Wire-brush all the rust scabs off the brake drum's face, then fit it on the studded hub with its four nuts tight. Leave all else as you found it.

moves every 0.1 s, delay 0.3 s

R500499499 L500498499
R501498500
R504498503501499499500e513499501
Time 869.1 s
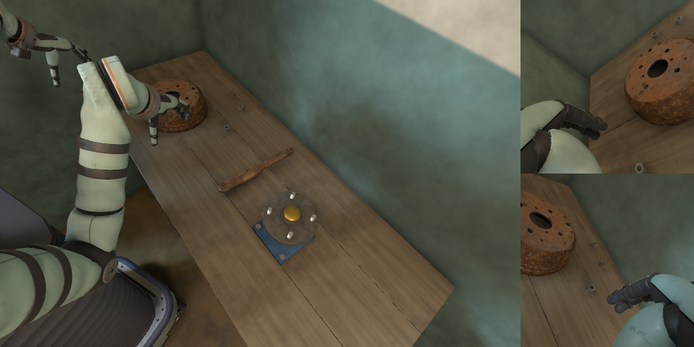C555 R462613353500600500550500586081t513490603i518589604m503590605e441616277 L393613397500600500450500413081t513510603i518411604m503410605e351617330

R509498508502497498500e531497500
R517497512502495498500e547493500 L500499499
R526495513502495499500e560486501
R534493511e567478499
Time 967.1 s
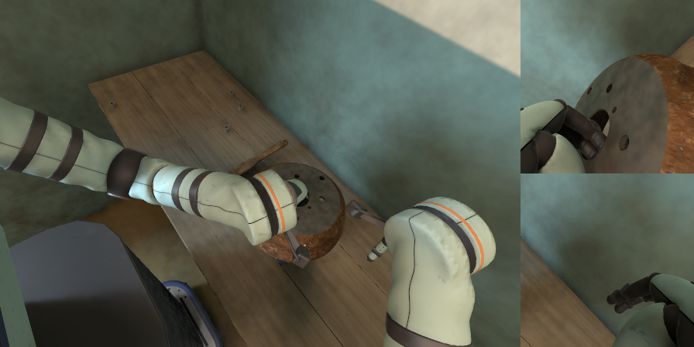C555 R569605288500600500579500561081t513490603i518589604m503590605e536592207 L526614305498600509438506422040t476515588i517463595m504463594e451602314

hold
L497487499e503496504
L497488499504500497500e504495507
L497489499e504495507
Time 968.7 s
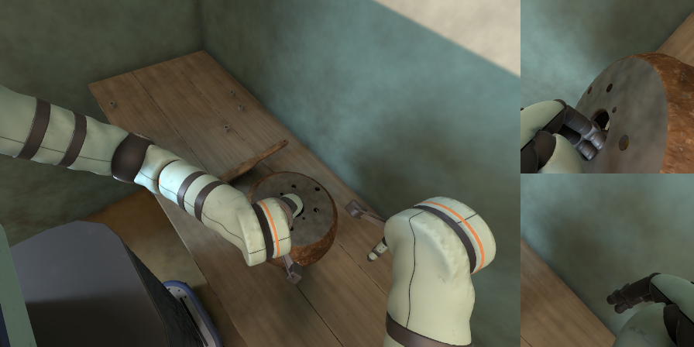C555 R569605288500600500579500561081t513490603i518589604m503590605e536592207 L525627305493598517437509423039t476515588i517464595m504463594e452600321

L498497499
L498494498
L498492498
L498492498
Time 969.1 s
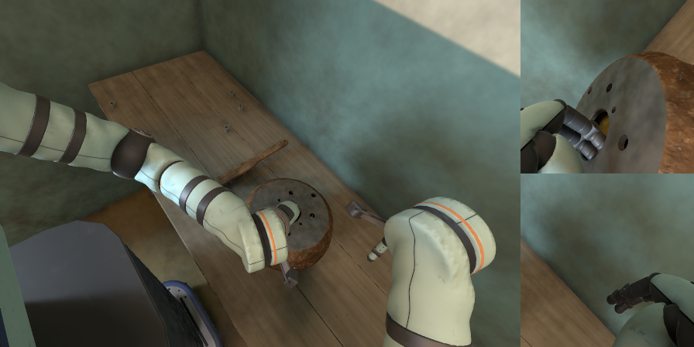C555 R569605288500600500579500561081t513490603i518589604m503590605e536592207 L525633305493598517437509423039t475515588i517464595m504463594e452599323

L498492498
L498493498t510506503
Lt514506505
Lt514504505
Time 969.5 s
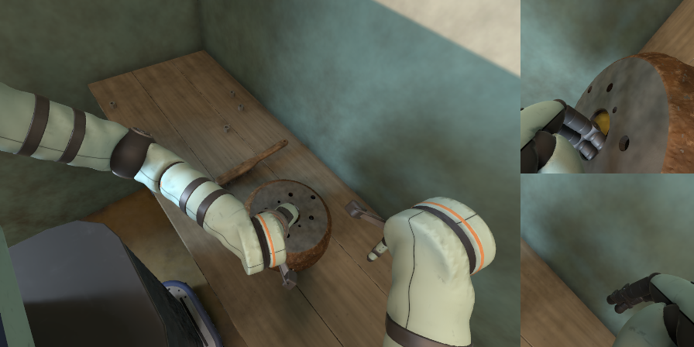C555 R569605288500600500579500561081t513490603i518589604m503590605e536592207 L525634305494598518437510423039t475515588i517464595m504463593e452599323

Lt515502504i500511491
Lt514501505i500495505m500499503
Lt513497506i500488508m498484511
Lt506491508i499483509m498483511
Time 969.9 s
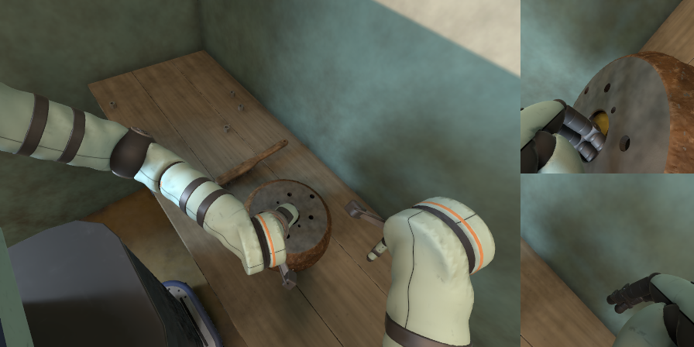C555 R569605288500600500579500561081t513490603i518589604m503590605e536592207 L525634305494598518436510424046t485524588i517466593m504466592e452599323

Lt496489505i498483506m496480508
Lt487488500i497489503m492485505
Lt485489497i499497502m494493504
L498512504499500503500t484491493i501507500m500506500
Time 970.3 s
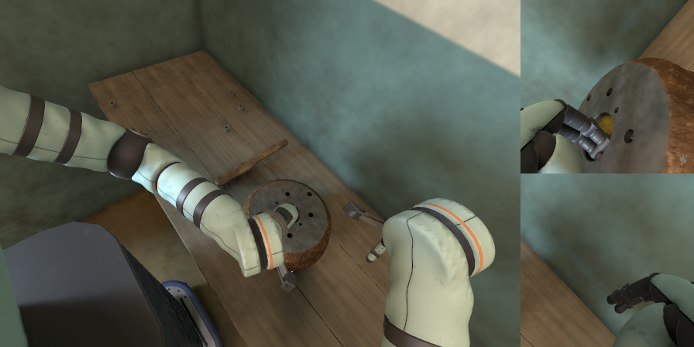C555 R568605287500600500579500561081t513490603i518589604m503590605e536592207 L525631304496598519437512424063t489519594i516445605m502443606e452598323

L497512503499500503500t493497495i502514497m505512497
Lt503502502i502515496m506516494
Lt512504506i501515494m504518490
Lt512505506m502512494
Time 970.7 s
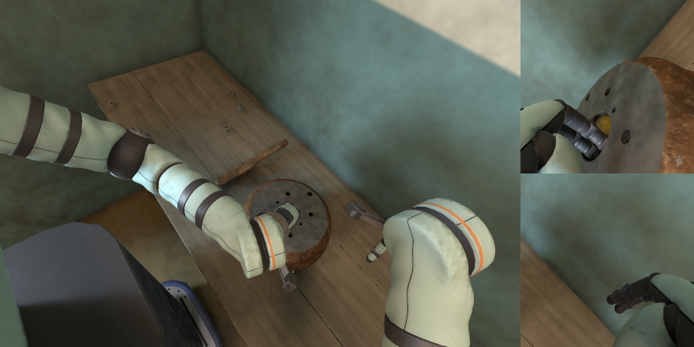C555 R568605288500600500579500561081t513490603i518589604m503590605e536592208 L525633305494598519437512423049t473512587i516452605m501448606e452598322

Lt513507503i500503498m501500501
Lt513507502i500495500m501491505
L497504499t513506502i498488502m500484507
L500502503t506502502i496484503m499492503
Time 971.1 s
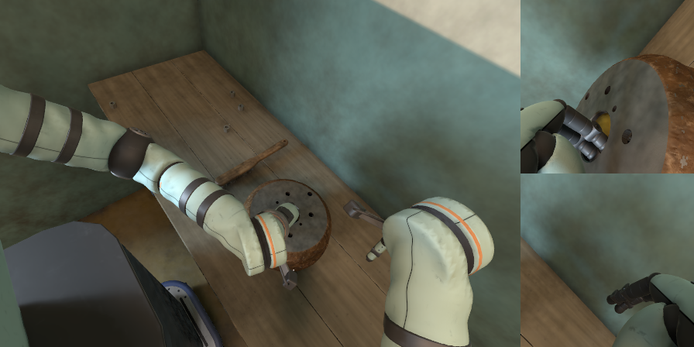C555 R568605288500600500579500561081t513490603i518589604m503590605e536592208 L525633305493598519436510423046t477518588i517460601m504458602e452598323

L503499507t500498501i497490503m498495501
L504491508t498498501i500496503m497496501
L503485507t499497502i502501502m497497501
L501480505t500499502i503503502m499501500e504496501
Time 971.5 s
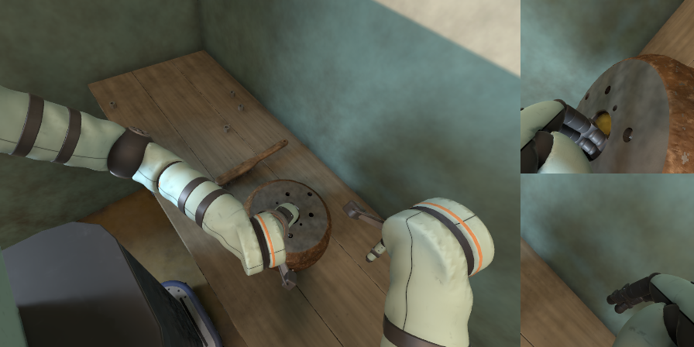C555 R568604287500600500579500561081t513490603i518589604m503590605e536592208 L526632306494598519436511424057t482520588i515451603m503450605e453598323

L499478503t502501502i503503501m501503499e504496500
L498481501i501501500m502503499e503498499
L498486500t501502500e502498498
L498492500m501501500e502499499
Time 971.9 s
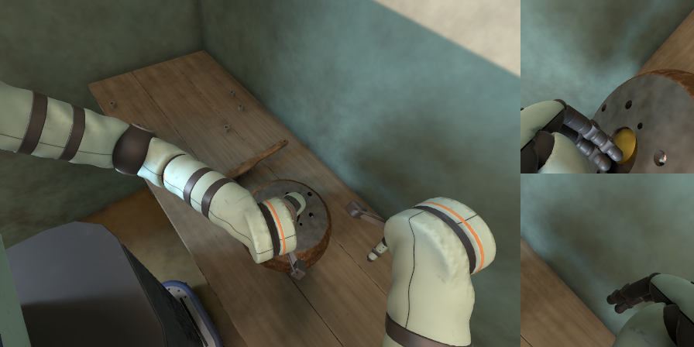C555 R569605288500600500579500561081t513490603i518589604m503590605e536592208 L528623308494598519437510423054t483518592i518453606m502450605e454596324

Lt499503498m501501500
Li500499500
hold
hold
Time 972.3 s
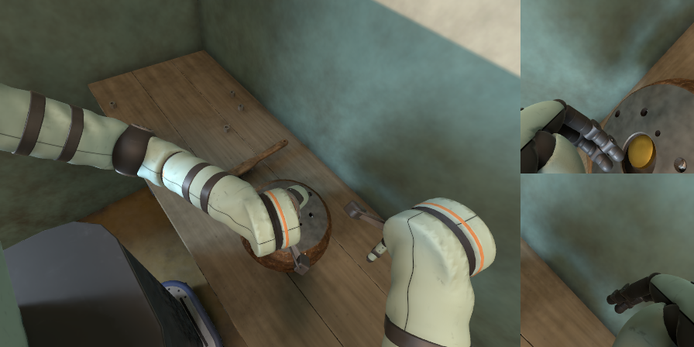C555 R568605288500600500579500561081t513490603i518589604m503590605e536592207 L527621308493598519437510423051t483516593i518453605m503452605e454596323

hold
hold
L497499500
hold
hold
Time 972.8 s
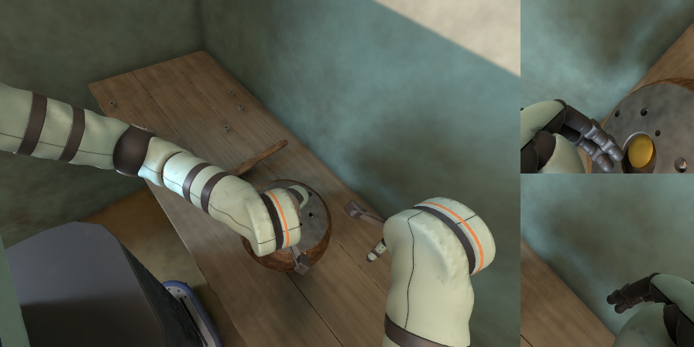C555 R568605288500600500579500561081t513490603i518589604m503590605e536592208 L527621308493598519437510423052t483517592i518452605m503452605e454596323

L499498500
hold
R498499500500502502500 L498494501t525483512i500474500m500474500
R497502499501505505500 L497486503i500469500m500473501
R495505498502509509500 L496484508495497500500t524492508i500468499m500471500
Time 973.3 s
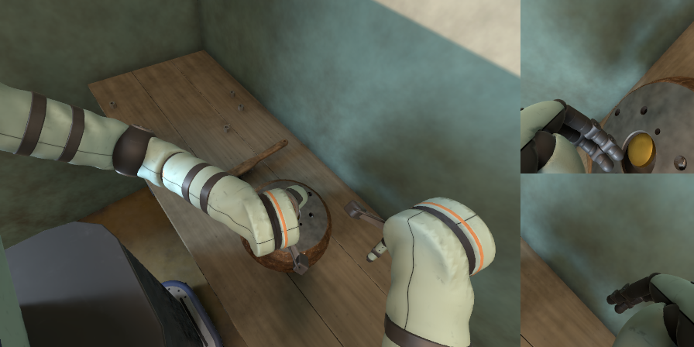C555 R568605288500600500579500561081t513490603i518589604m503590605e536592208 L527621308493598519437510423052t483517592i518452605m503452605e454597323

R492509497503514513500 L494489513487491500500t512505501i500481499m500477499
R491512497503518517500 L493494518482487499500i500489499
R491513497503519518500 L491497522480485499500i500495499e493506501
R490512497504519519500 L490499525480485500500t501501500e493503506
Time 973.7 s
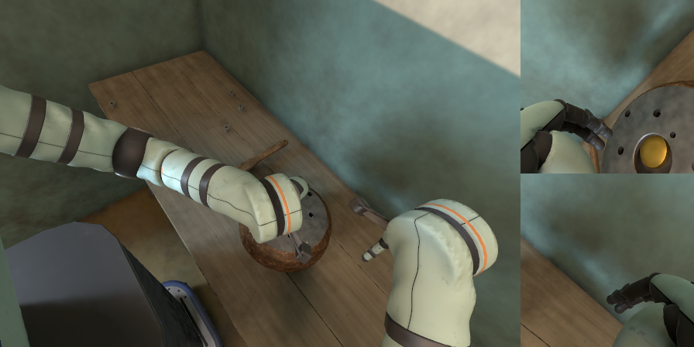C555 R566608287487599504586510550081t513490603i518589604m503590605e534594209 L526616311492599509442503419077t510506604i518416605m503418606e453598322

R490513496504519519500 L491500523480485500500e494500512
R490514495503519519500 L491500521480485499500e493497518
R490514495503520519500 L490500522480485499500e491495525
R490514496504520519500 L490502522479486499500e488493529
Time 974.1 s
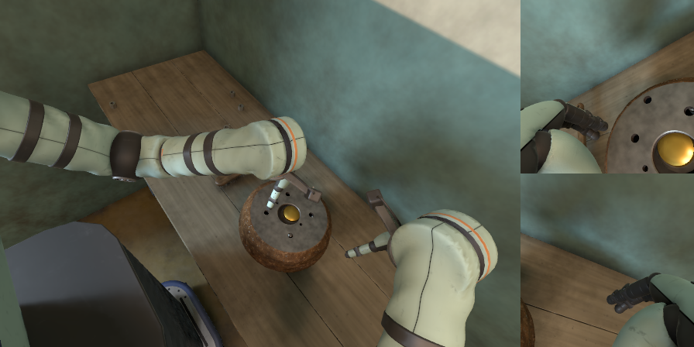C555 R562614286462591518591533525081t513490603i518589604m503590605e531597209 L523616320494597476461476411081t513511603i518411604m503411605e450600324

R489513496504519518500 L490506522479486500500e485493529
R489514495504519518500 L491509519479485500500e484494526
R489514495504519519500 L492511515479485499500e485500516
R489514495504519519500 L493513513479485499500
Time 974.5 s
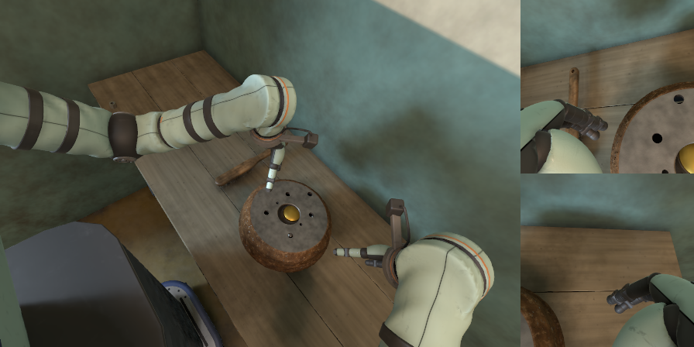C555 R557621285445573540580561499081t513490603i518589604m503590605e527601207 L519618330504582443483445419081t513511603i518411604m503410605e445598335

R489514495503519519500 L494515511480485499500
R489515495503519519500 L494518510480485499500
R488514495504520519500 L494520510479485500500
R488514495504520519500 L494520508479486500500
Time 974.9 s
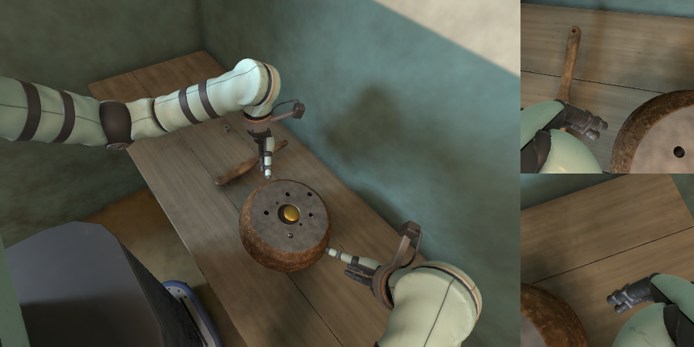C555 R552627284441553561555581483081t513490603i518589604m503590605e522606204 L518624335520560423499421438081t513511603i518411604m503410605e438600339

R488513497504519518500e480512496 L495519506480486499500
R489511500503516516500e481511499 L497516503483487499500
R489509502503513513500e484509501 L499513499487490500500
R489508507502509508500 L502510493492494500500
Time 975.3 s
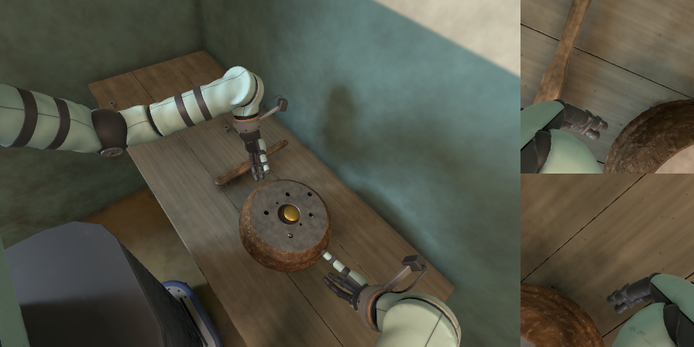C555 R548633283448535578528593477081t513490603i518589604m503590605e514611200 L517632338536537414509407464081t513511603i518411604m503410605e434604337

R488506513 L506507486e501502496
R488505516 L508504484e501499501
R490503515 L507502486e501497504
R493501511 L504501490e500498503
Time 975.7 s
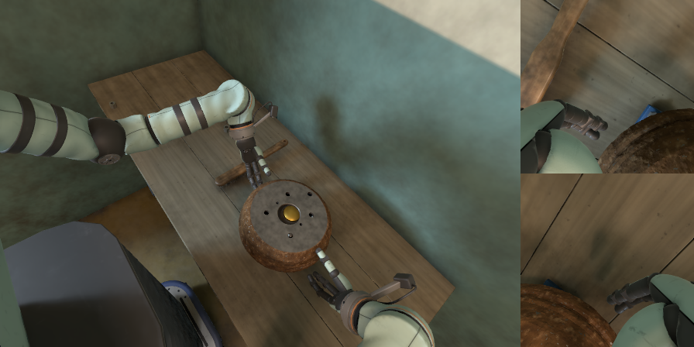C555 R544637286456526586512597477081t513490603i518589604m503590605e508614201 L518637335545525414512403478081t513511603i518411604m503410605e433606335

R497499504500500500500 Le500499502
hold
R499498499
hold
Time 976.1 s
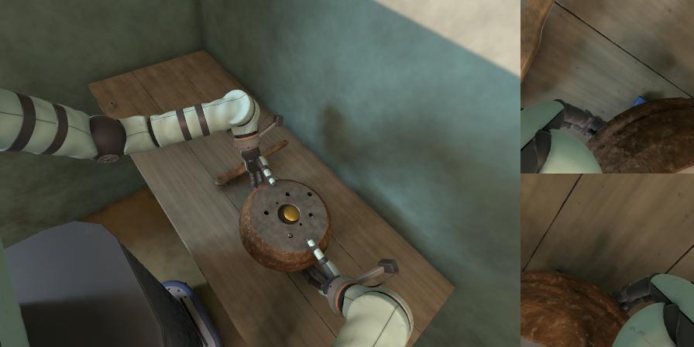C555 R541638291456526586512597477081t513490603i518589604m503590605e507615205 L520638331545526414512403477081t513511603i518411604m503410605e433605336

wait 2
L500499500
R500499499
L500498499
hold
R499498500
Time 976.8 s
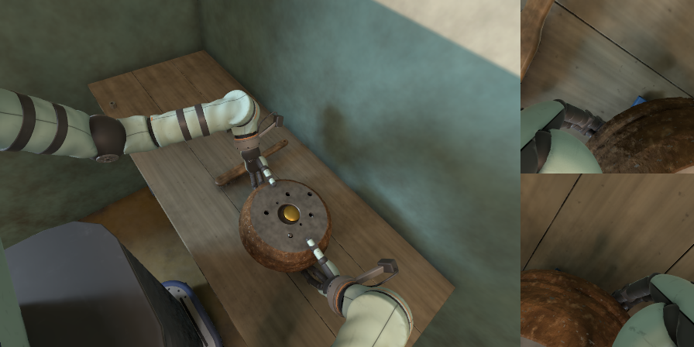C555 R541638291455526586512597477081t513490603i518589604m503590605e507615205 L521638331545526414512403477081t513511603i518411604m503410605e433605336

Rt500502501i500498501m500497500 Lt500497501i500503501m500503500
Rt500508501i500492501m500492500 Lt500491501i499508501m500508500
Rt500511501i500489501m500488500 Lt500488501i500511501m500512500
Rt500506500i500495500m500494500 Lt500495501i500504501m500502500
Rt500501500i500496500m500495500 Lt500482501i500511501m500505500
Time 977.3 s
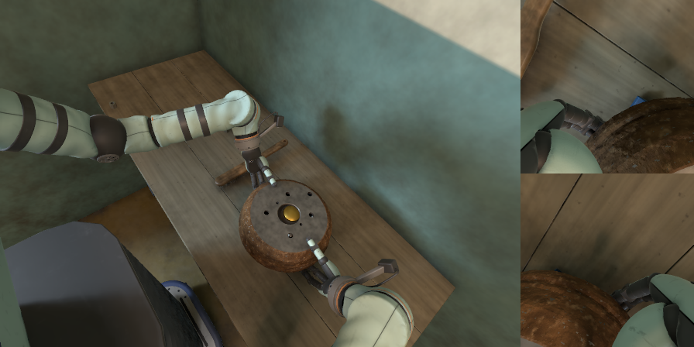C555 R541638291456526586512597477081t513493604i518586605m503586605e507615205 L521638331545526414512403477080t513507604i518415605m503414605e434605336

Rt500508501i500496501m500498500 Lt501466499i499522500m500509500
Rt501526501i500485501m500493500 Lt502455494i499529498m500514499
Rt502540496i499476499m500489499 Lt503456493
Rt502540495m500490499 Lt503455491i499526497m500510499
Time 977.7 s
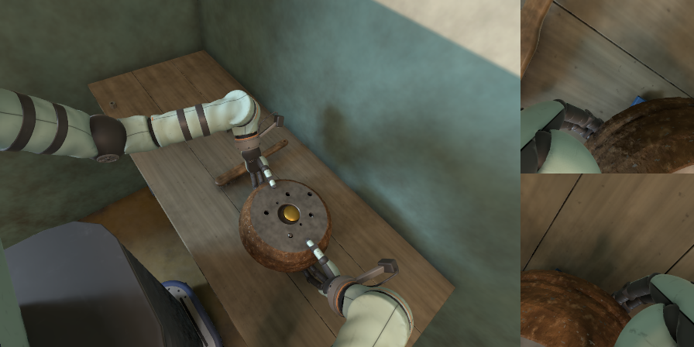C555 R541638291455526586512597477068t513498604i518578606m503578605e507615205 L521638331545526414512403478065t513500605i518423606m503423605e434605336

Rt502538494i499478498m500491499 Lt503458492i499524497m500509499
Rt502534496i500482499m500493499 Lt502460493i499522498m500508499
R499496499t502530497i500485499m500494499 L499496499t502463495i500519499m500506499
R499494499t501525499i500489501m500496500 L499494500t502468497i500516500m500505500
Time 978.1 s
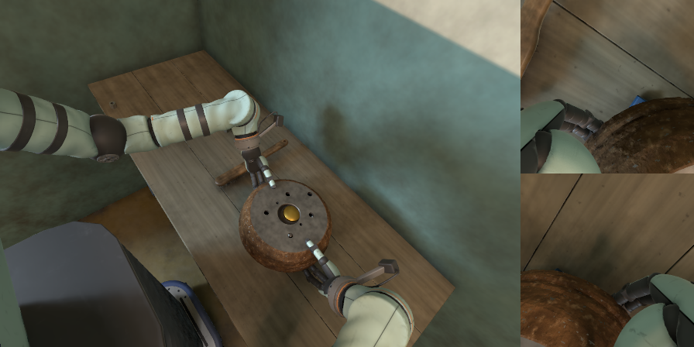C555 R541638291455525586512597478062t513500605i517575606m503574605e507615205 L521638331545525414512403478061t513500605i518426606m503426605e434605336

R499493499499501499500t501521500i499490501m500496500 L500493501501501500500t501473498i500514500m500504500
R498493499499502499500t501516500i500491501m500496500 L502493501501502500500t502476499i499514500
R496494499499504499500i500488501 L503493503502504500500t502478499
R496494498500506499500t501520499i499481500m500491499 L504494504502505500500t502480499i500515500
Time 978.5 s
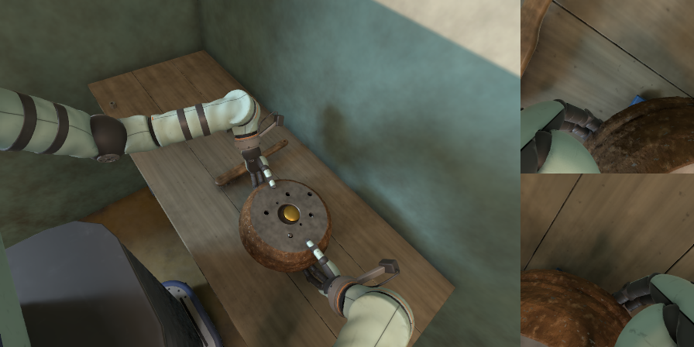C555 R541637291456525586511597478063t512502605i518578605m503576605e507615204 L521637331544525414512403478062t512498605i518423605m503424605e434605336

R496495498500506499500i499479500m500490499 L505495504501505500500t502482499i500516501
R496495499499505499500i499482501 L504494504501505499500
R497495499t502518499 L502494503502504499500t502483499i500515501
R498495499499501499500t502516499i500484501m500491499 L501495502t502484500i500515501
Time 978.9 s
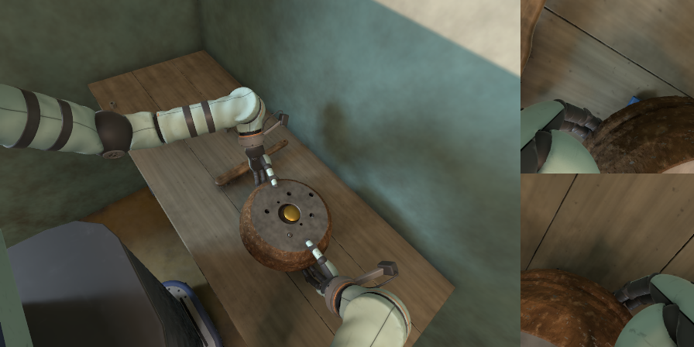C555 R540637291463525589510597477063t512504605i518580605m503578605e504616203 L523637332538525411511403478063t512497605i517421605m503422605e438601337

R498496499499501499500i500484501 L501495501501501500500
R498496499499501500500t502514499i500485501 L501494502501501500500t502485500i500514501m501506500
R500496500499501500500t501512500i499486501m500492499 L501495502
R502496500t501510500i499487501m500494500 L502495502t502483500i500517501m500507500
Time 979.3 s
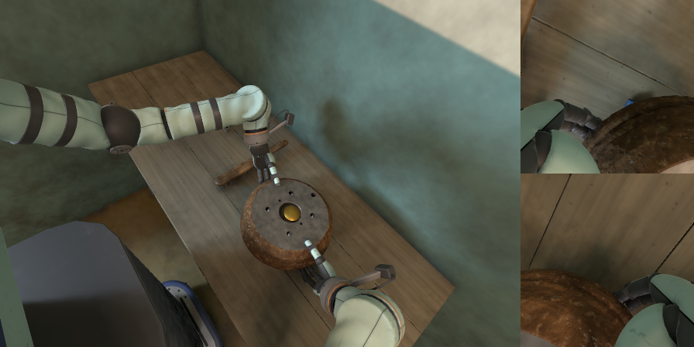C555 R540637291465525590509597477063t512504605i518580605m503579605e503617203 L524637333535525410510403477063t512497605i518420605m503422605e441599338

R502496500t502508500i500488501m500495500 L502495503
R502497500t502507501i500489502 L502496503t502482499i499518500m500508499
R501498500t502506501i500489502m500494500 L501497502t502480499i499519500
R499499499i499489502 L500498501t502479498m500508499
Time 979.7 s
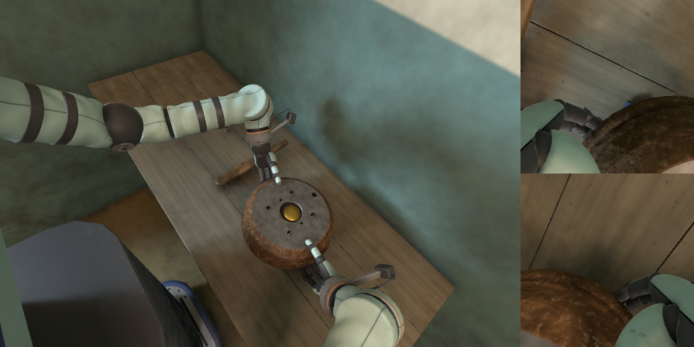C555 R540637292466525591508597476064t512504605i517581604m503579605e503617204 L525637333534525409510403477063t512497605i518421605m503422606e442598338

R497498498t501513500i499484502m500491500 L498497500t502479499i499517501m500508500
R496498497t502523497i499477501m500487499 L496496499t503481499
R496496498t502533493i499469499m500483498 L496494500t503483500i499516502m500508500
Rt502533493 Lt503484499
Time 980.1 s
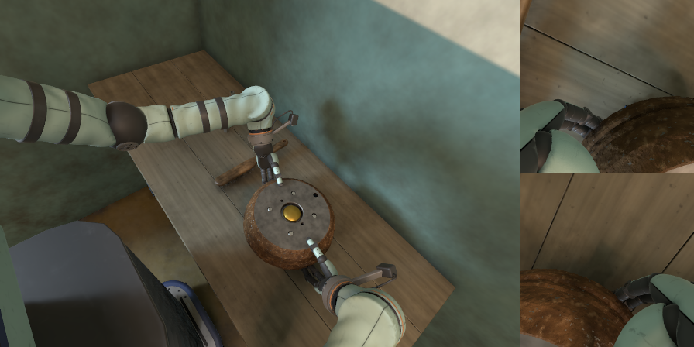C555 R542639292466525591508597476064t512506605i518584604m503582605e503617204 L526639334534525409510403477063t510495605i518419604m503420605e443598338

Rt502529495i499473500m500485499 Lt502483499i499518501
R497495499t501521497i499479501m500487499 Lt503475497i499525501m500512499
Rt501513499i500484502m500490500 L497493501t503472496i499527500m500514499
R497498499t500506500i500489502m500493500 L497496501
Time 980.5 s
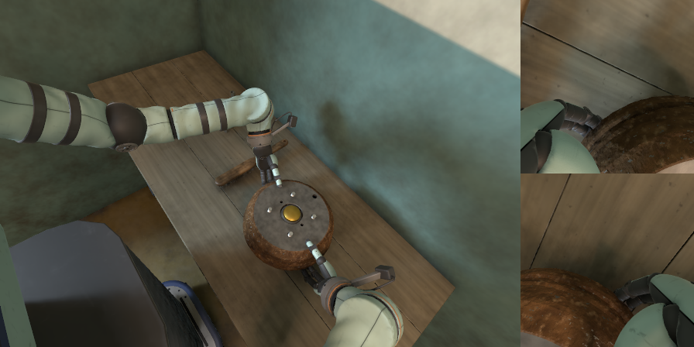C555 R541639292466524591508597477061t513507605i518582604m503581605e503617203 L526639333534525409509403477064t511494605i519417604m504419606e443598338

R497500499t500503500i500490502m500494500 L497499501t503474496i498524500m500513499
R497502499t500501500i499491502m500494500 L497500501t503475497i498522501m500512499
R497501499499500499500t500504500i499487502m500492500 L498499501t502477497m500511499
R498501498t500510500i499483503m500491500 L498500500t501479498i499519501m500509499
R498503499t500518499i499480502m500489500 L498502500t500480498m500508500
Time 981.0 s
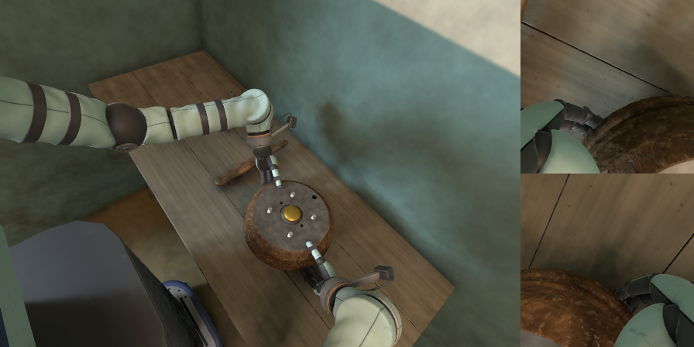C555 R541640292466525591508597477065t513506605i518585604m504582605e502617204 L526641333534524409510403478062t512494605i518419604m504420605e443598337

Rt499520498m500491499 Lt500480499i500516501m500506500
R498501500t499522498 Lt499481499i500512501m500504500
Ri500486501m500494499 Lt499483500i500509501m500502500
Rt499519499i500488501m500495500 Lt499484500i500508501m500501500
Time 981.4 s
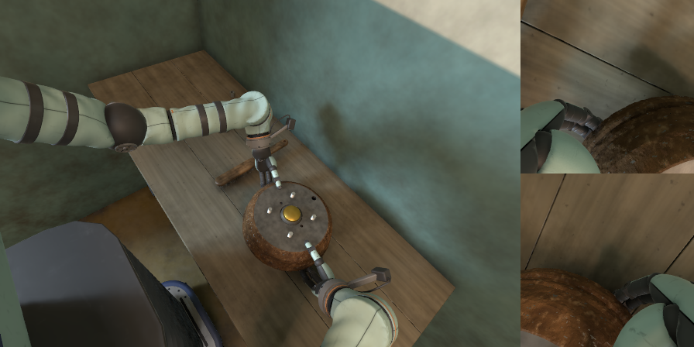C555 R541642292466525591509597477063t514504605i518580605m504578606e502617204 L525642333534525409509403477063t513498605i518423605m503423605e444597337

Rt499513500i500492501m500497500 Lt499488500i500506501
Rt500505500i500497500m500499500 Lt500496500i500502500m500501500
Rt500499500i499500500m500501500 Lt500500501i499500500m500499500
Rt500499500i500501500m500501500 Lt500501500i500499500
Rt500499500i500502500m500502500 Lt500501500i500498500m500497500
Rt500499500i500502500m500503500 L499498500t500501500i500498500m500497500
Rt500495500i500505500m500506500 Lt500505500i500493500m500493500
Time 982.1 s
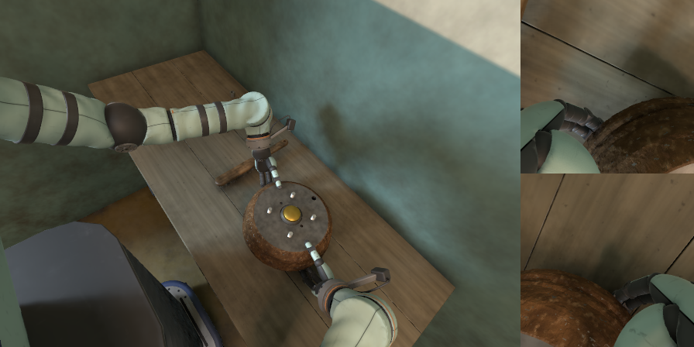C555 R541642292466525591509597476067t514501605i518581605m503579605e502617204 L525642334534526410510403476067t513501605i518421605m503422605e444597337

R499499499t499492499i500505500m500506500 Lt500507499i500493500m500493500
Lt500505499
Lt500501500
Rt499499500i500499501m500501500
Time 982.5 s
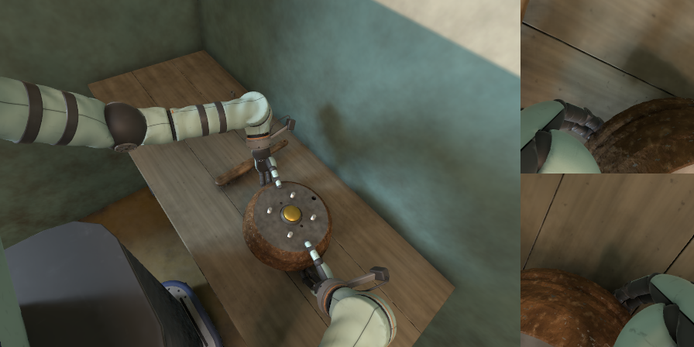C555 R541642292466526591509597476075t514497605i518585605m503583606e502617204 L525642334534526410510403476076t513505605i518415605m503417605e444597337

Li500501500
hold
Lt500501500
Lt500501500
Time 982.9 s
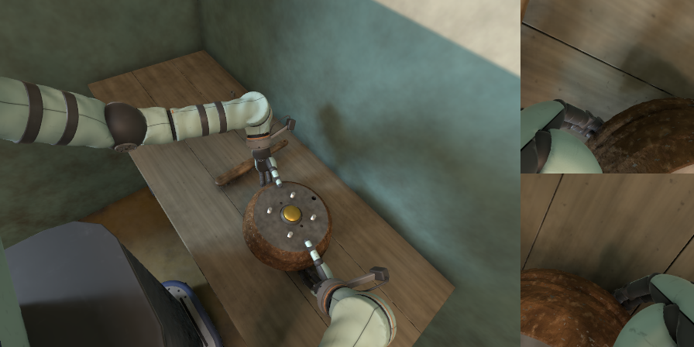C555 R541642292466526590509597476081t513492604i518587605m503586606e502617204 L525642334534526410510403476081t513507604i518413605m503414605e444597337

Ri499499500
hold
R500498499 L498498501
R502497494e499500500 L494497508
R505496488 L490495515
R508496483 L487490520501501499500
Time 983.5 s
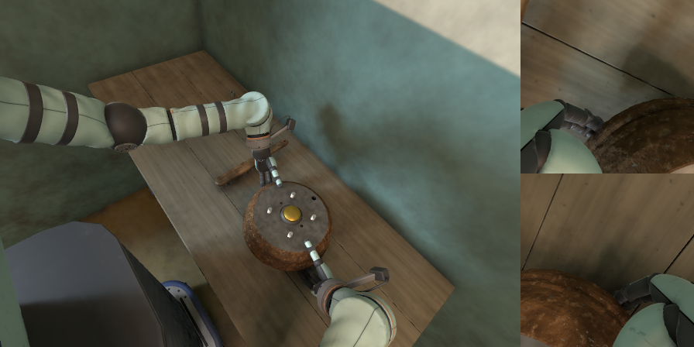C555 R541642291466526590509597476081t513492604i517586605m503586606e502617204 L525642334534526410509403476081t513508604i518414605m503414605e444597337

R510495481500499499500 L486483521503503499500
R511492483499496497500i501500500 L488469515506506498500
R510489488499493494500 L490455508509509496500
R510486492499489490500 L491449505510511495500
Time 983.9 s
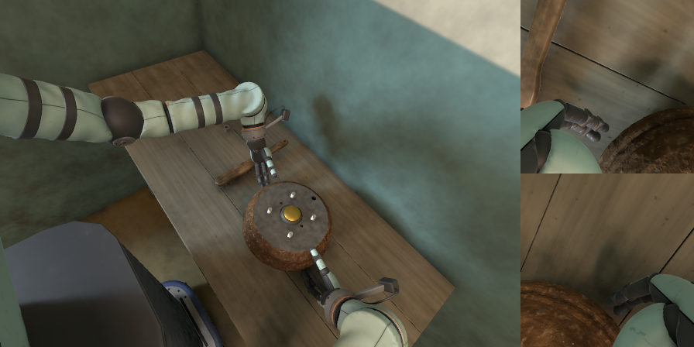C555 R545641284465527590510596475081t513492604i517586605m503586606e503617200 L520637343532528410508404473081t513508604i518414605m503414605e441596342

R511484494498486487500 L490448505510512495500
R511483496497484486500 L484450508512513495500e492485519
R511483496498484486500 L477454513513514494500e487485521
R511482496498485486500 L469465518512514494500e479487521
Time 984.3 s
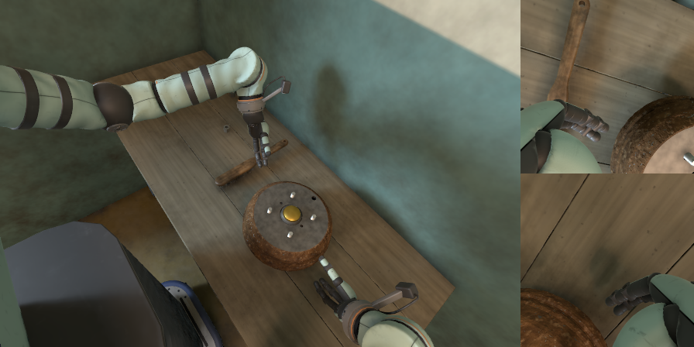C555 R549636281456534583527593476081t513492604i518586605m503586606e510613197 L516619346522539411497409459081t513508604i518414605m503414605e436592349

R510482495498485486500 L461477521512514495500e472492519
R509482496498484486500 L457487524512513495500e467497514
R510482496498484486500 L455494525511512495500e465501509
R511482495497485486500 L455497525510511496500e462499508
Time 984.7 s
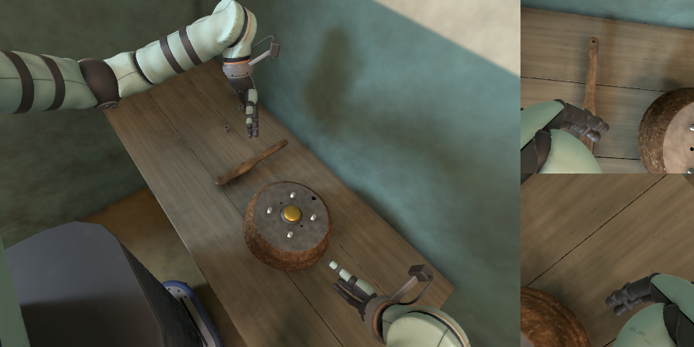C555 R554629278446549568554583483081t513492604i518586605m503586606e517609197 L501604355507557418477421443081t513508604i518414605m503414605e427588358

R510483496497485487500 L455498524510511496500e461498508
R510483496498485487500 L456498524511512496500e463500503
R510482495498485486500 L456498524511512496500e467504498
R510482495498484486500 L455497524511511496500
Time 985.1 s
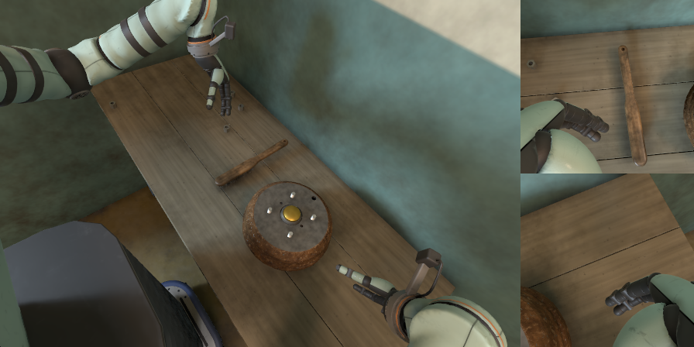C555 R558623276443562554570571493081t513492604i518586605m503586606e524604197 L484604365500568427463432437081t513508604i518414605m503414605e410588362

R509484495498484487500e508493504 L455498524511511496500e465502495
R509483495498485486500 L456498523510511496500
R509483496498485486500 L456498523510511496500
R509483495497485486500 L455498524511511496500e480511486
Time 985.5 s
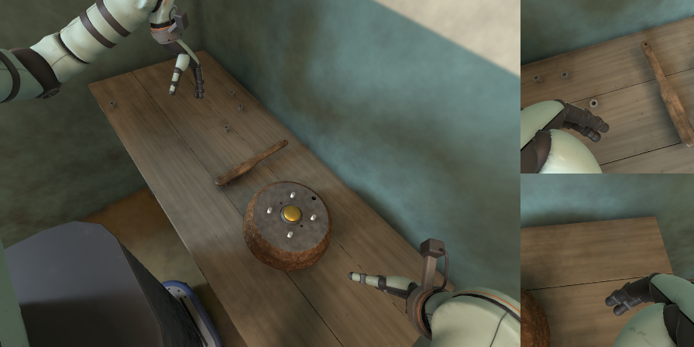C555 R563616274446575538583555509081t513492604i518586605m503586606e528600198 L464604377494580440448446434081t513508604i518414605m503414605e394589361

R509483495497485486500 L455498524511511496500e483513485
R509483495498484486500 L455499523511511496500e480507487
R509483495498484487500 L456498523511511496500
R509483495498485487500 L456498523512511496500
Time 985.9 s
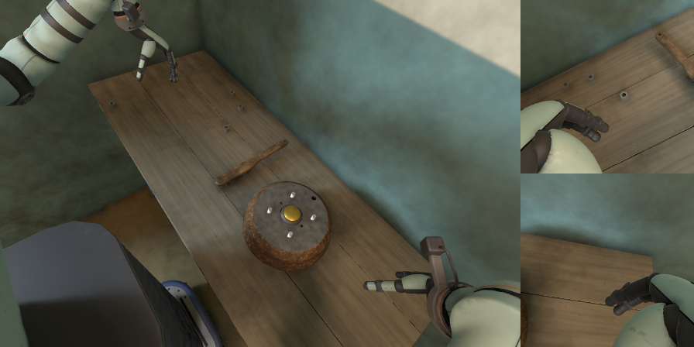C555 R568610271457587523589537527081t513492604i518586605m503586606e531597198 L445603389491589455433461436081t513508604i518414605m503414605e383593355

R509483494498485486500 L456499523511511496500e497511489
R509483494498485486500 L455499523511511496500e501509492
R509484495498485487500 L456499523511511496500
R508485495497485487500 L456499523512512496500e494500498
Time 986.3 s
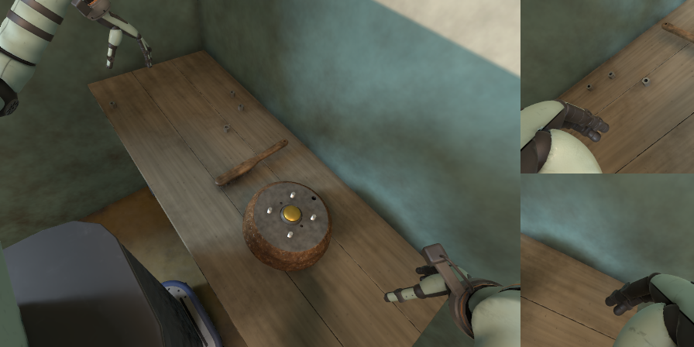C555 R573602269474596510585518550081t513492604i518586605m503586606e533594197 L423603402493596474420479444081t513508604i518414605m503414605e377596350

R508485494498486487500 L456499523512513495500e495498500
R506486495498488489500 L459499521510510496500e499496504
R505489496499490492500 L465499518508507497500e501494506
R504493497499493494500 L475499513506506498500e502494506
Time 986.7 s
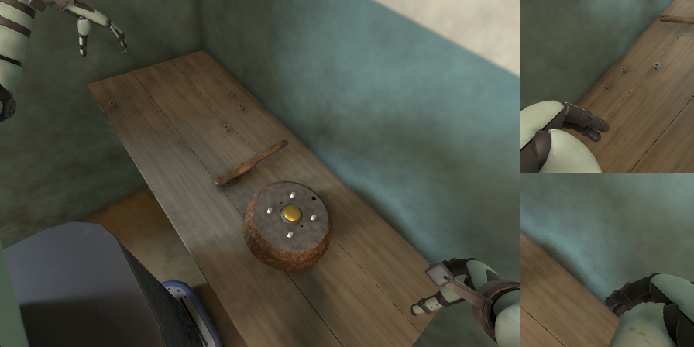C555 R577596266492600502574505567081t513492604i518586605m503586606e535592195 L404603414498600491410494457081t513508604i518414605m503414605e375597349

R503495497499496496500 L484498508504504499500
R501497498500498498500 L492498504502502500500
hold
hold
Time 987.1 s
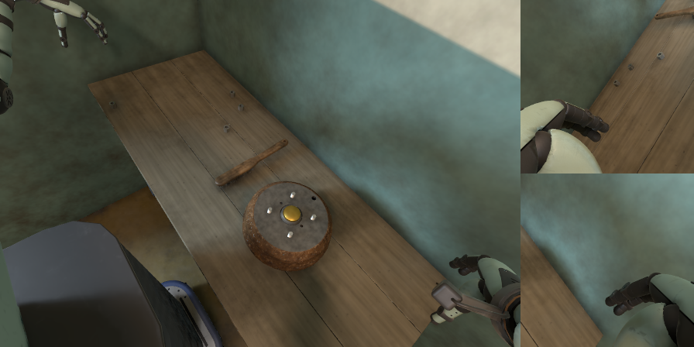C555 R579594266500600500568500574081t513492604i518586605m503586606e536591194 L394604419500600499407500464081t513508604i518414605m503414605e375594351

hold
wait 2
R500499498 L501498498
hold
hold
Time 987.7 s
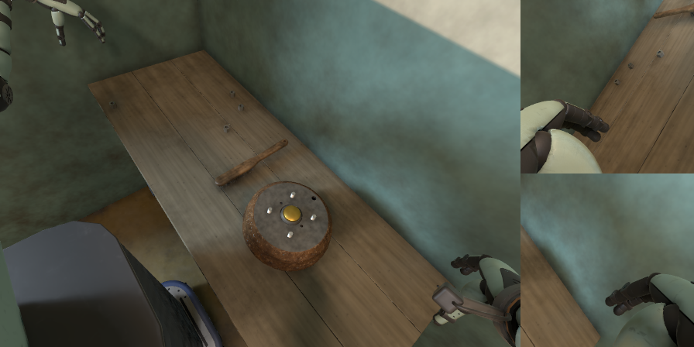C555 R579594266500600500567500574081t513492604i518586605m503586606e535591194 L394604420500600499407500464081t513508604i518414605m503414605e375594351

hold
R500501498 L500500498e495501498
R500506498e506498491 L500505499e480500495
R500513499e511497483 L500512499e470502493
R500519499500500501500e513501483 L499519499500500500500e471505493
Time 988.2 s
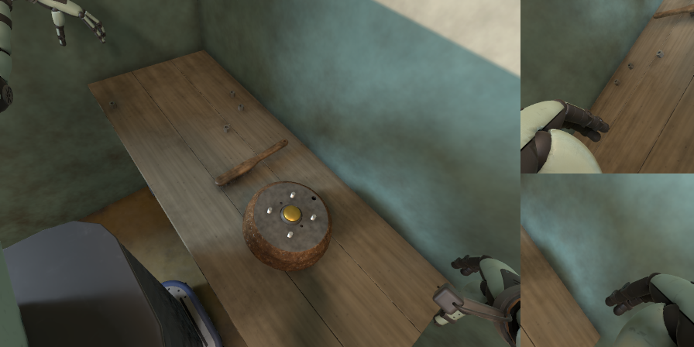C555 R579594265500600500567500574081t513492604i518586605m503586606e535592194 L394604420500600499407500464081t513508604i518414605m503414605e374594351

R500524499e511505484 L500524499e475508494
R500525499e510507486 L500524499e480509495
R500523499500500500500e509508489 L500522499e485510496
R500520499e508508491 L500519499e489511498
